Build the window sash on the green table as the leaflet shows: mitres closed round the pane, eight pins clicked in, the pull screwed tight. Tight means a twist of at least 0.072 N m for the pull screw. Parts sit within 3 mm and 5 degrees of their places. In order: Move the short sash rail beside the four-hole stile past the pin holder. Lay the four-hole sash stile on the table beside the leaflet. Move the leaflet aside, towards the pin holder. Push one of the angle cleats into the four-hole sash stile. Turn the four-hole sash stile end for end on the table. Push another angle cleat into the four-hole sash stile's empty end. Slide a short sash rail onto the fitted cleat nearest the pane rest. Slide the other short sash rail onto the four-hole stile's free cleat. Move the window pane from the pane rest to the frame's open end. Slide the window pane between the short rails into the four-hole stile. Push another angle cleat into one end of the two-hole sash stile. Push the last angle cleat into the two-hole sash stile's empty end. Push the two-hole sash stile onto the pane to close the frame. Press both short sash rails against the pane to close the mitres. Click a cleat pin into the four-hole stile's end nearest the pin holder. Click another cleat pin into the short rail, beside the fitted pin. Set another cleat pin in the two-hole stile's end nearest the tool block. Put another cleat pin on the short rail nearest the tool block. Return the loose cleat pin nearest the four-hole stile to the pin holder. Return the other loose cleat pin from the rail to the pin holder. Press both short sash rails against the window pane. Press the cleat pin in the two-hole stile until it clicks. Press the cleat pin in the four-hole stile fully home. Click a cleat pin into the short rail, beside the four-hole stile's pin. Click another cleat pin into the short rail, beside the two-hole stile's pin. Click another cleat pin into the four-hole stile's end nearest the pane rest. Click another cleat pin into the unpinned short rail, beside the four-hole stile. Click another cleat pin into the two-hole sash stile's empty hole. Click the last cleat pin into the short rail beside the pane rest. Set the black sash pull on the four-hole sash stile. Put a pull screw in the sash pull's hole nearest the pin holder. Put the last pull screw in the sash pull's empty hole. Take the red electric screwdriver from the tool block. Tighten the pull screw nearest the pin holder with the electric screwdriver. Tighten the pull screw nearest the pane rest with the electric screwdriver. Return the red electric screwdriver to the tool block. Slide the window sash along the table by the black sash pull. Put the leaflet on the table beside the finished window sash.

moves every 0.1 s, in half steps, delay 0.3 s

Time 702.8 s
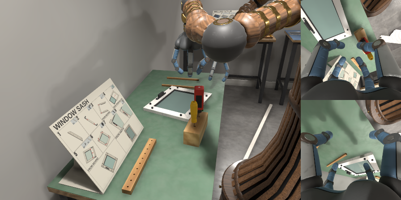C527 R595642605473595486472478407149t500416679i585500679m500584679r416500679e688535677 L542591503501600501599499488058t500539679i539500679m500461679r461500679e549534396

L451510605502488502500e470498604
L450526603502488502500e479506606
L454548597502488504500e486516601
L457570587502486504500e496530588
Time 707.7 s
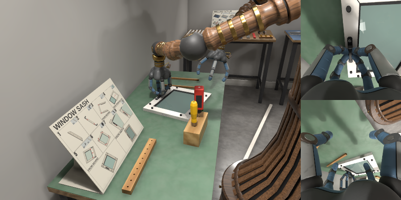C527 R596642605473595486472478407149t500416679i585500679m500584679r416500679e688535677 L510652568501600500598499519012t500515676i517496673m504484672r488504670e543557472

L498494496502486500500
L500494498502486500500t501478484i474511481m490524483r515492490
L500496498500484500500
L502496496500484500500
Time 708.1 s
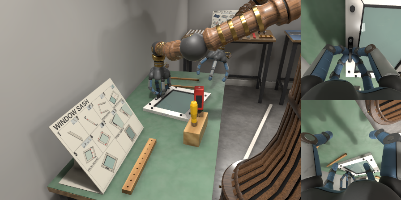C527 R596642605473595486472478407149t500416679i585500679m500584679r416500679e688535677 L509652568500600500596500529012t500515676i517497673m505483672r488503670e543557472

L502494496500486500500t501478484i473512481m488524483r514492491
L502494496500486500500t502478484i473512480
L502496496500484500500t502478484i473513480m486525483
L502496496500488500500t502477484m485525483e498496506
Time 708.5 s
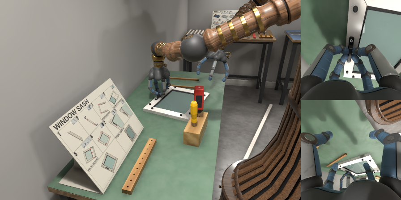C527 R596642605473595486472478407149t500416679i585500679m500584679r416500679e688535677 L509652568500600500592500538012t500515676i518497673m507483672r489502670e544558471

Lt502477484m484525483r512493492
L502494498500496500500t502477483i472513479m483525482
Lt503477483m482525482
Lt503477483m481525482r512493492
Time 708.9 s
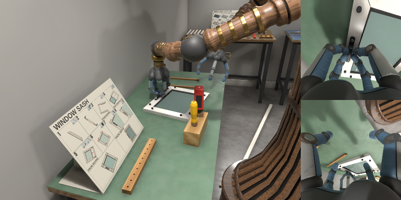C527 R596642605473595486472478407149t500416679i585500679m500584679r416500679e688535677 L509652567500600500589500545012t500515676i518498674m508483672r489501670e544558471

Lt503477483i472514479
Lt503477483m480524482
Lt504477483r511492492
Lt504477483i472515479m479524482
Lt504477483m478524482
Lt504477483
L502492496t504477483m477524482
Lt505477483i472516479r511492493
Lt505476483i472516478m476524482
L502492498t505476483i472517478r511491493
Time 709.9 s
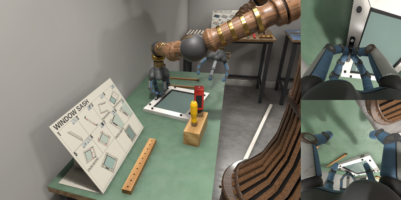C527 R596642605473595486472478407149t500416679i585500679m500584679r416500679e688535677 L509652567500600499589500545012t500515676i518499674m508483673r489501670e543558471

Lt505476483m475524482
Lt505476483
Lt506476482i472518478m474524481
L502492500502492500500t506476482
L504492500502488500500t506476482m473524481r510491493
L504494500500484500500t506476482
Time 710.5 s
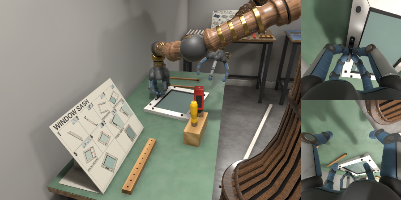C527 R596642605473595486472478407149t500416679i585500679m500584679r416500679e688535677 L509652567500600499589500545012t500515676i518499674m508483673r489501671e543558471

L504494500500484500500t506476482i472518477
L506494500500484500500t506476482
L508494499500484500500t506476482i471518477r509491494
L518494495t506476482
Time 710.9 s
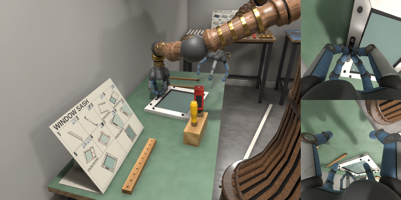C527 R596642605473595486472478407149t500416679i585500679m500584679r416500679e688535677 L509652567500600500586500552012t500515676i518499674m508483673r489501670e544558471

L525492490502500500500t506476482
L533494486502504500500t506476482e499502480
L537494482500506500500t506476482e497500480
L541494481500508498500t506476482r510490494e499504480
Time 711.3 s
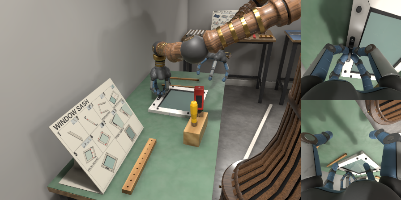C527 R595642605473595486472478407149t500416679i585500679m500584679r416500679e688535677 L511652567500600499582500557012t500515676i518499674m507483673r489501671e544559470

L541494483500508498500t506476482r511489493
L529494488t506476482i472520477r511488493
Lt506476482
Lt506476482r512487493
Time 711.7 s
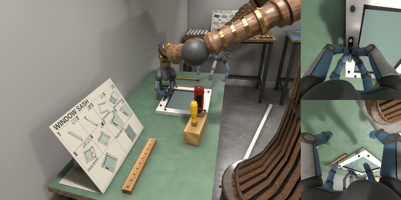C527 R596642605473595486472478407149t500416679i585500679m500584679r416500679e688535677 L519652564499600500586501551012t500515676i517498673m504484673r487503671e543560464

L502494498t506476482
Lt506476482r512486493
L516494493502500500500t506476482
L535494486502502500500t506476482
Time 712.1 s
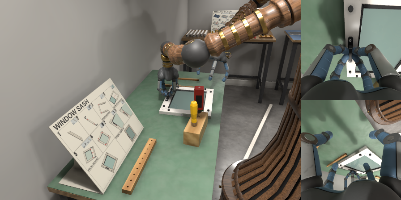C527 R596642605473595486472478407149t500416679i585500679m500584679r416500679e688535677 L522652563500600499586501550012t500515676i517498673m504484673r487503671e544561463

L549494481t506476482
L551494479t506476482r512485493e503506478
L553494479500502498500t506476482e501504480
L551494479t506476482e503508482
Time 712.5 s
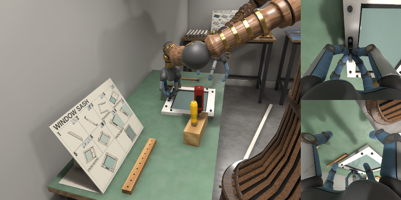C527 R595642605473595486472478407149t500416679i585500679m500584679r416500679e688535677 L526652561499600500587501549012t500515676i517497673m503484673r487503672e544562460

L553496481500502498500t506476482r512484492e505510482
L551494481t506476482i473522478e505508482
L547494481t506476482r512483492e505510484
L543494483502502498500t506476482e505508486
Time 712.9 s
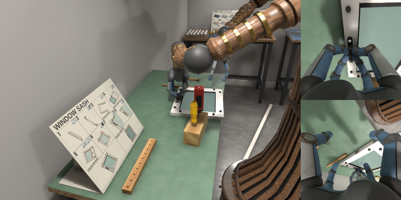C527 R596642605473595486472478407149t500416679i585500679m500584679r416500679e688535677 L537652557499600500588501548012t500515676i517497673m503484673r487503672e545564455

L527494488t506476482r512482492
Lt506476482
Lt506476482
Lt506476482r512481492
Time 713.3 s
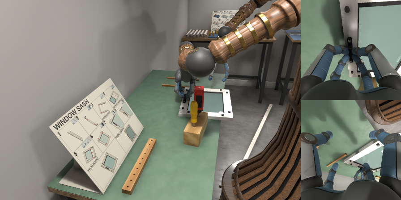C527 R596642605473595486472478407149t500416679i585500679m500584679r416500679e688535677 L547651554500600500588500547012t500515676i517497673m502484673r486504672e546566450

L504496498500500500500t506476482
Lt506476482
Lt506476482r512480492
L502494498t506476482m479525480
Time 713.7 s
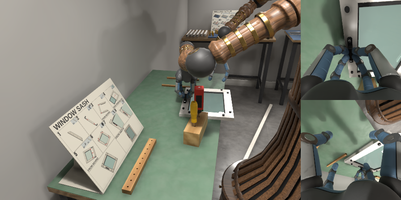C527 R595642605473595486472478407149t500416679i585500679m500584679r416500679e688535677 L547652554500600500588500547012t500515676i517497673m502484673r486503672e546567450

Lt506476482r513480492
L502494496502504500500t506476482
L502494496502508500500t506476481
L502494496t506475481r513480491
L502494496500502498500t506475481
Lt506475481
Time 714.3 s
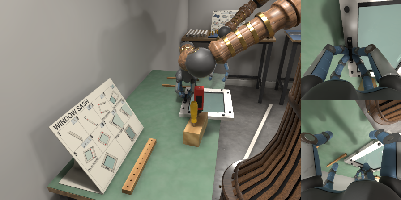C527 R596642605473595486472478407149t500416679i585500679m500584679r416500679e688535677 L547652553500600500589501546012t500515676i517496673m502484673r486503672e546566450

Lt506476482
Lt506476482i474523479r514479491
Lt506476482
Lt506475481
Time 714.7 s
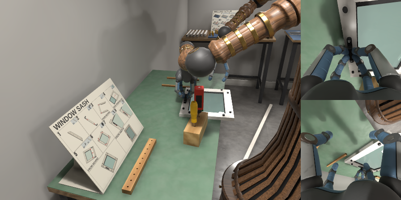C527 R596642605473595486472478407149t500416679i585500679m500584679r416500679e688535677 L547651553500600499590500544012t500515675i516496673m501483673r486504672e546566450

Lt506475481r514479490
Lt505479485i475516481m487524483r514487492
Lt502491494i489506493m496509494r505493497
Lt500501500i501500500m500499500r499500500
Lt500501500
Lt500502500i502501500m499498500r498499501
Li502501500m499498500r498499501
Lt500505500i504502500m499496500r494499501
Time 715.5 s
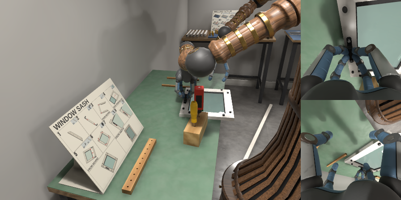C527 R596642605473595486472478407149t500416679i585500679m500584679r416500679e688535677 L547652553500600499590500543013t500516676i517495673m502483673r486504672e546566450

Lt500516501i516504503m498484503r484498504
Lt500515502i520505504m498483504r484497504
Lt500511502i514503504m499488504r488498504
R502498498 Lt500505502i504501503m500496503r494498503
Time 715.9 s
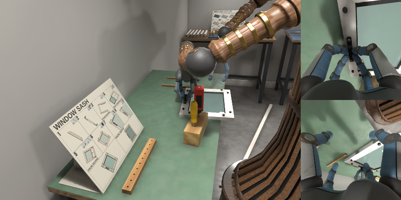C527 R596642605473595486472478407149t500416679i585500679m500584679r416500679e688535677 L547651553500600500590500543020t500519676i520495674m502480673r483504673e546566450

R512496503498494502500 L502486498r496499502
R525494510494488506500 L500468498
R539490522491478511500 L500446496
R552488527487472515500 L498432494i500501500e484468495
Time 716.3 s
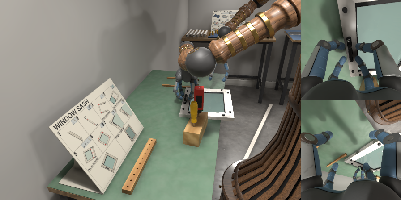C527 R596642605473595486472478407149t500416679i585500679m500584679r416500679e688535677 L547651553500600500590500543051t500534678i537499678m500464678r467501677e546566450

R556488531487470517500 L481420479e479456481
R554488531487472517500 L459412460500500500500e480454463
R542488525489478515500 L451412451e481452457
R529492518493484510500e476434501 L449416451e486456461
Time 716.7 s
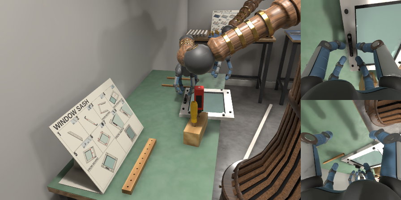C527 R603641609469592475488470405149t500416679i585500679m500584679r416500679e697521678 L547640553500600500590500543051t500535679i536500679m500464679r465500678e543562449

R519494511496490506500e498474498 L449416451e488454463
Re496490500 L451412449e488448461
L447408447e488444463
L445408447e492448462
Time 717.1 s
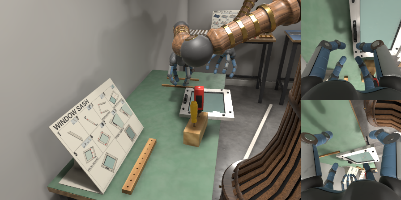C527 R612639614464586463508463407149t500416679i585500679m500584679r416500679e696501678 L537622544500600500590500543051t500535679i536500679m500465679r465500678e540552439

L440412444e494448464
L436420438e497452460
L432432432e501460460
L425444427500498500500e504464462
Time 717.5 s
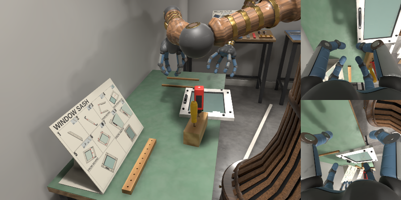C527 R613638615464585462510463408149t500416679i585500679m500584679r416500679e697500677 L525601533500600501590500543051t500535679i536500679m500465679r465500678e538540429

L419460423e506470464
L417476419e508478465
L415488419e508484469
L415494417e508490473
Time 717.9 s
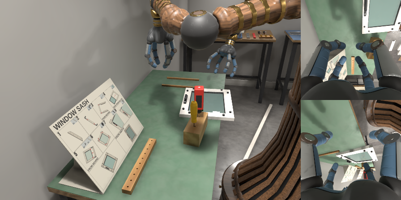C527 R613638615464585462510463408149t500416679i585500679m500584679r416500679e697500677 L509586518500600500590500544051t500535679i536500679m500465679r465500678e538531419

L415498417e507486478
L415500417498498502500
L415500417
L415498417
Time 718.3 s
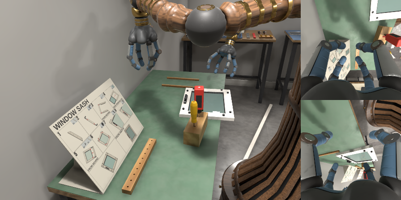C527 R613638615464585462510463408149t500416679i585500679m500584679r416500679e697500677 L490583501501600501590499544051t500535679i536500679m500465679r465500678e540527410

L415498417e498486502
L415498417e493478510
L415498417e491482519
L415500419e486484531
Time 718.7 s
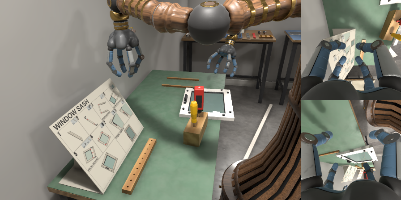C527 R613638615464585462510463408149t500416679i585500679m500584679r416500679e697500677 L470583483501600500589499545051t500535679i536500679m500465679r465500678e541525407

L417500421e483482541
L423498427e479480551
L436498438
L453498455
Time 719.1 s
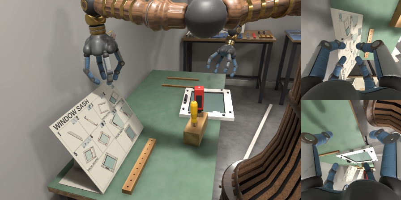C527 R613638615464585462510463408149t500416679i585500679m500584679r416500679e697500677 L450583465501600501589499545051t500535679i536500679m500465679r465500678e539521411

L472498474
hold
hold
hold
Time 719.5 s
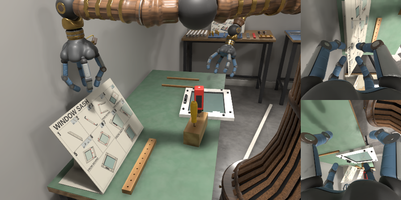C527 R613638615464585462510463408149t500416679i585500679m500584679r416500679e697500677 L436583451501600501589498545051t500535679i536500679m500465679r465500678e536517421

L502500498
hold
hold
hold
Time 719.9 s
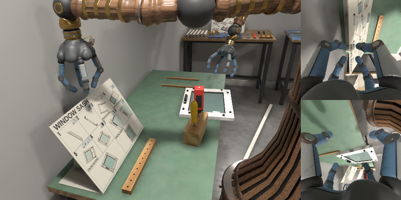C527 R613638615464585462510463408149t500416679i585500679m500584679r416500679e697500677 L434583450500600500589500545051t500535679i536500679m500465679r465500678e535516422

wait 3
L504500498
L504502498
L504502498
hold
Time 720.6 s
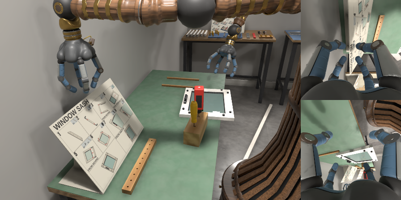C527 R613638615464585462510463408149t500416679i585500679m500584679r416500679e697500677 L434583450500600500589500545051t500535679i536500679m500465679r465500678e535516422

hold
L504520500t500498500i498500500m500502500r501500501
L504542500502498502500t500498499i496500499m500503499r502500500
L504552498t500492497i488500496m500511496r510500496
